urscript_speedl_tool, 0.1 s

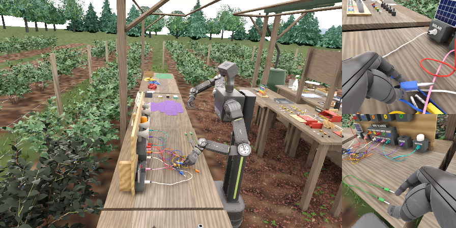R 257 718 2125, 40 66 -64, -91 17 -39, 11, tips 13 22 104, 13 56 105, 6 36 63, -8 34 56, -18 33 50. L 135 887 1363, -71 71 6, 3 -6 100, 0, tips 8 -31 104, 15 -49 106, 6 -38 52, -9 -36 47, -18 -35 43. Base. Camera 1739, 2 35 94, 100 -5 0

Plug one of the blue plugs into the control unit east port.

speedl(in_tool([0.000, 0.000, 0.000, 0.00, 0.00, 0.00]), a=5) # right
rq_move(219) # right
set_thumb([0.000, 0.000, 0.000]) # right
set_index([0.000, 0.000, 0.000]) # right
set_middle([0.000, 0.000, 0.000]) # right
set_ring([0.000, 0.000, 0.000]) # right
set_little([0.000, 0.000, 0.000]) # right
speedl(in_tool([0.196, 0.109, -0.034, -0.65, 0.30, -0.14]), a=5) # left
rq_move(255) # left
set_thumb([0.005, -0.019, -0.019]) # left
set_index([0.011, 0.024, -0.017]) # left
set_middle([0.000, 0.000, 0.000]) # left
set_ring([0.000, 0.000, 0.000]) # left
set_little([0.000, 0.000, 0.000]) # left
set_base([0.000, 0.000, 0.00])
